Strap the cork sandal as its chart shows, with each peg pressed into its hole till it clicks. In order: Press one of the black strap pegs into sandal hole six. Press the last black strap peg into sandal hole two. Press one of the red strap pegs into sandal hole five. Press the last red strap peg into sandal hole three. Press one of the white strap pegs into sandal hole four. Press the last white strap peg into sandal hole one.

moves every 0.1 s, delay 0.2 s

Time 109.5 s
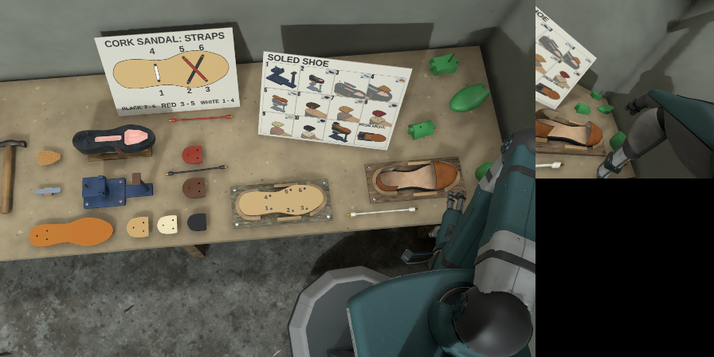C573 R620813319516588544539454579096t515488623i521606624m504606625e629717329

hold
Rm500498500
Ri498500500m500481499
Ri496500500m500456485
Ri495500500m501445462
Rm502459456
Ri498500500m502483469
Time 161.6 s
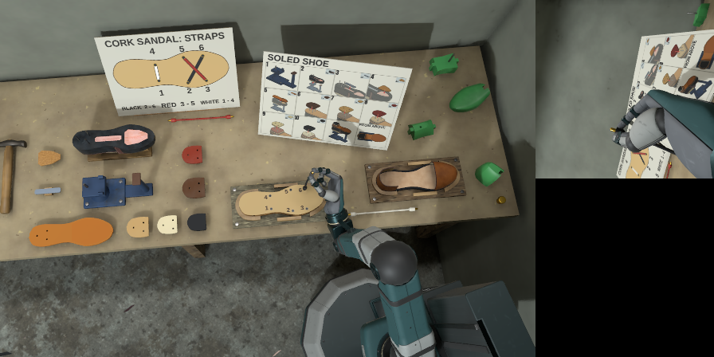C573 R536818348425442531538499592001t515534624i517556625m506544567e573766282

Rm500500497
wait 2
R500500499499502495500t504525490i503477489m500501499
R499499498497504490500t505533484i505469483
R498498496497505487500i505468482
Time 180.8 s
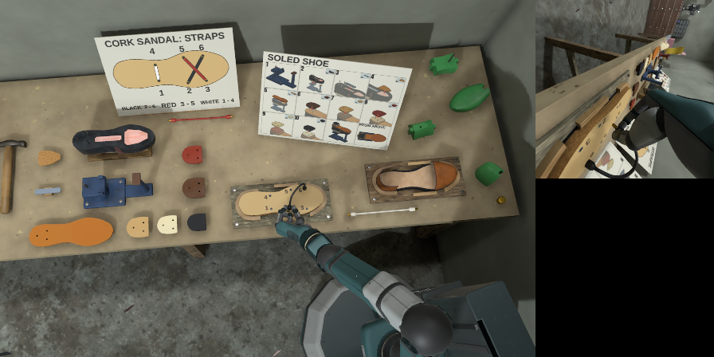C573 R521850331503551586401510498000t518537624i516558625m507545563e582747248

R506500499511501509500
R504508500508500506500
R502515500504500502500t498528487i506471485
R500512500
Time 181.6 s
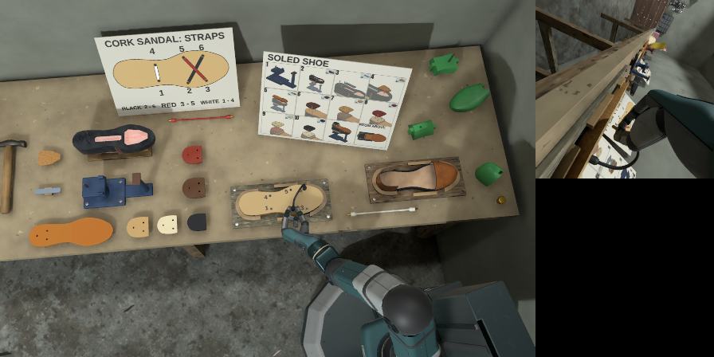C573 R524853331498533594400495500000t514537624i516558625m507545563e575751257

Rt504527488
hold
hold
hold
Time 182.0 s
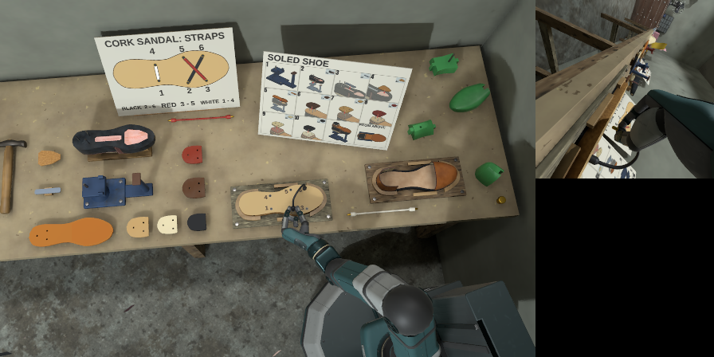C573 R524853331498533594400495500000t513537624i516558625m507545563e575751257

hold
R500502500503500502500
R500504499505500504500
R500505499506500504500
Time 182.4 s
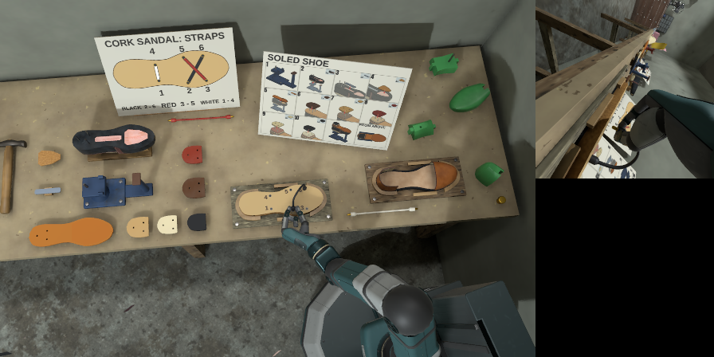C573 R524853331498533595400494500000t514537624i516558625m507545563e575751257

R501504499507500504500
R501504499506500504500
R501503499505500503500
Rt505528487
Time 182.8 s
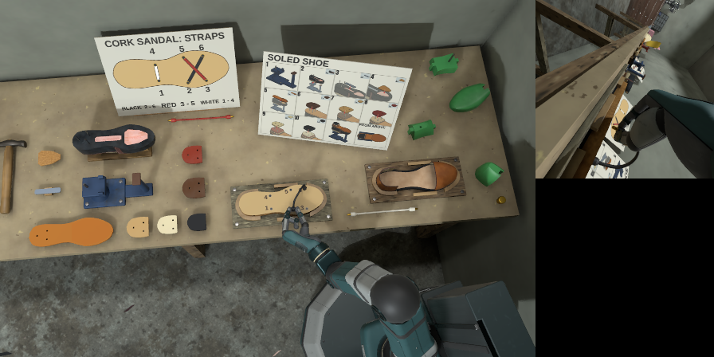C573 R524855330496524597401488499000t514537624i516558625m507545563e570755263

hold
hold
hold
hold
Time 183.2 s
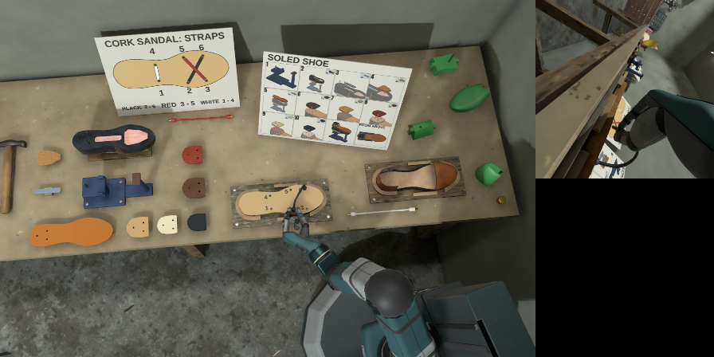C573 R524855330495521598401486498000t514537624i516558625m507545563e567758266

hold
hold
hold
hold
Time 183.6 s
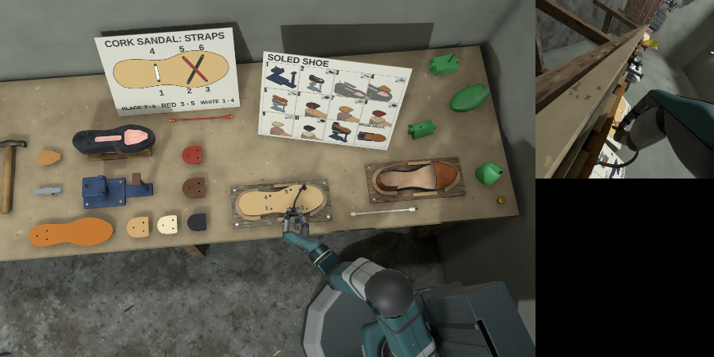C573 R524855330495521598401486498000t514537624i516558625m507545563e567758266

hold
hold
hold
hold
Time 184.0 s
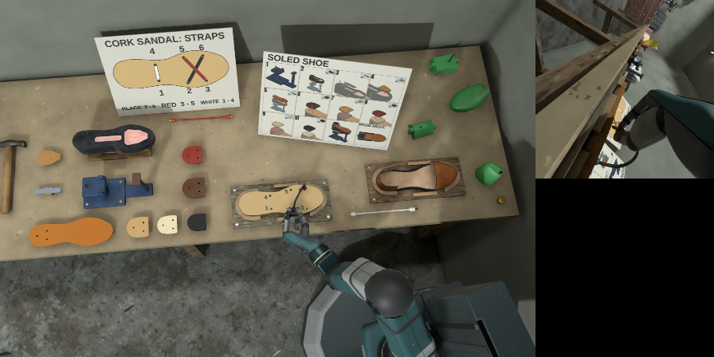C573 R524855330495521598401486498000t514537624i516558625m507545563e567758266

R500500500502500500500
R500500500503500500500
R500502500502500500500
R500503500t506528487
hold
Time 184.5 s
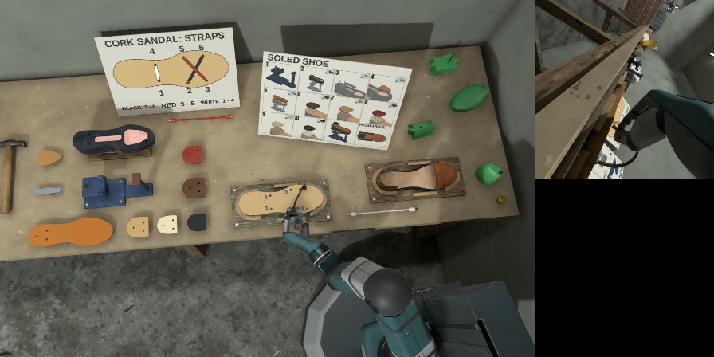C573 R524855330495518598401486498000t514537624i516558625m507545563e567758267

R500502500
R500502499
R500502500
hold
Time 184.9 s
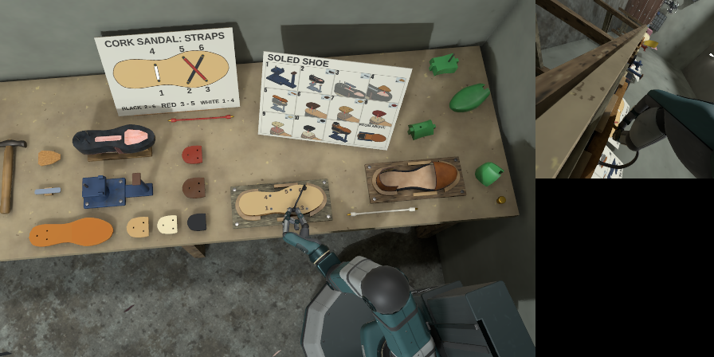C573 R524856330495518598401486498000t517537624i516558625m507545563e566759268

R499501499500500501500
hold
hold
R499502499500500501500
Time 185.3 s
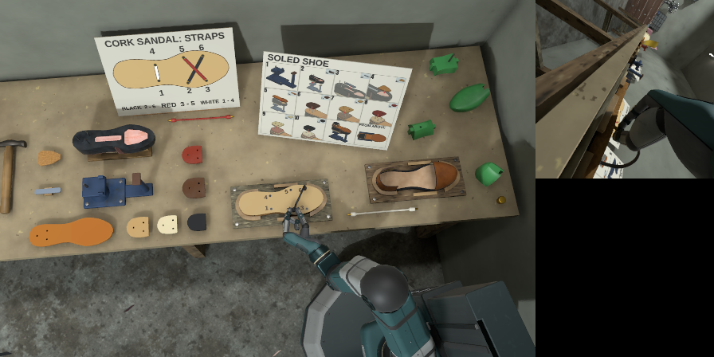C573 R524856330495518598401486498000t516536624i516557625m507545563e565760268

R499503499500500503500
R499504499500500504500
R499504499500500504500
R500504499500500504500
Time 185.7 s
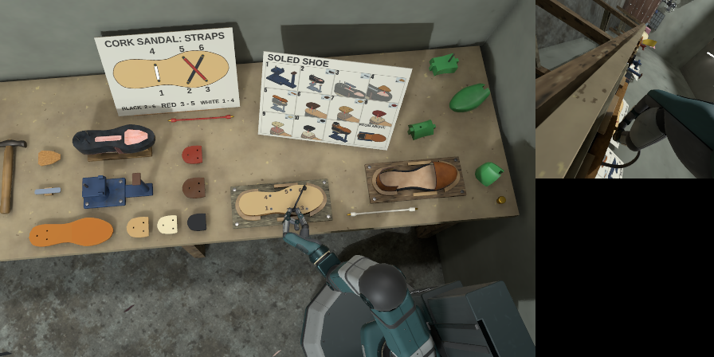C573 R524857330495517598401483498000t515536624i516557625m507545563e565761269

R500504499500500504500
R499505499499500504500
R499505499499500503500
hold
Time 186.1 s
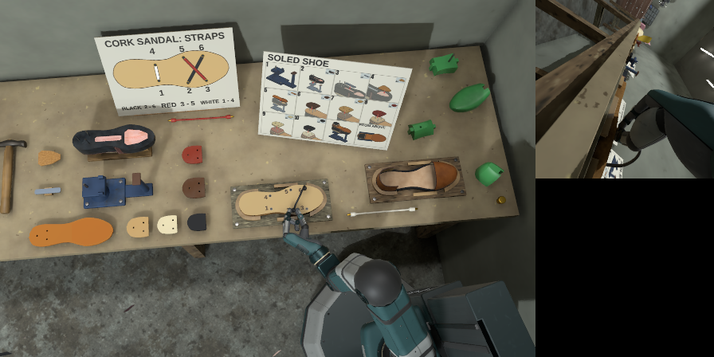C573 R524857330494517598403478498000t514537624i516558625m507545563e563763272

R500504499
hold
hold
Rt510528487
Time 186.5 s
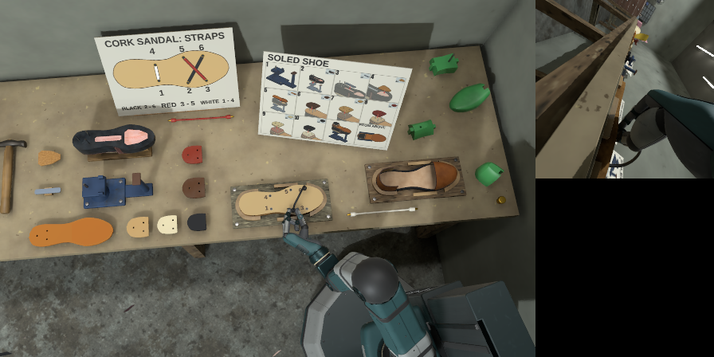C573 R524858330493517598403474498000t512537624i516558625m507545563e562764273

hold
hold
hold
R500502500500500500500t505515495i502485494
R500500500t499500500i500499500
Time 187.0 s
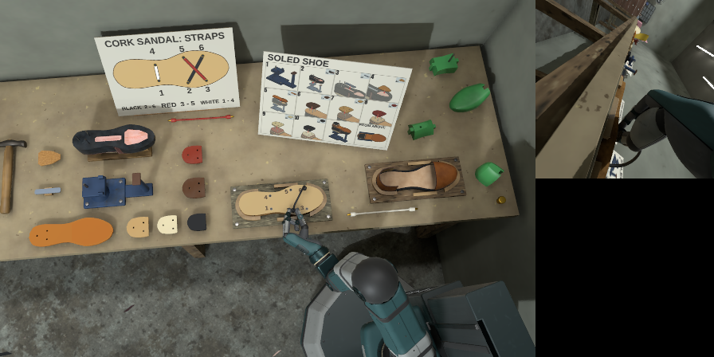C573 R524858330493517598403474498000t513537624i516558625m507545563e562765273

Rt500498500i500502500
R500500500499500500500t500496500i500504500
R499498501495500499500t501493500i499506500m500500502
R499496501490500497500t502493500i499506500m500497504
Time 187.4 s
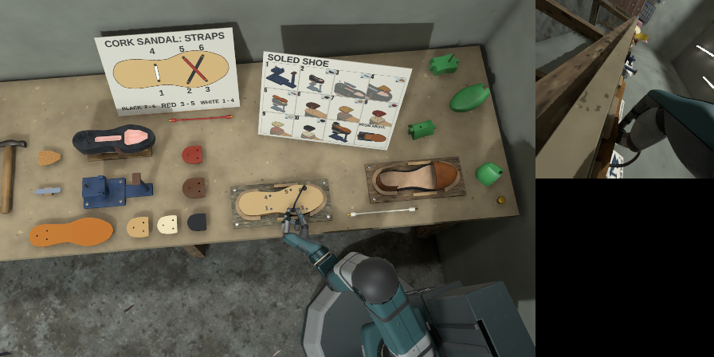C573 R524858330493517598403474498003t512534624i516560626m507545563e562764273

R500494501486501495500t502496500i499503500m500499507
R499494501484501494500t502499500m500500504
R499494501484501494500m499500503
R499494501484502494500m499500502
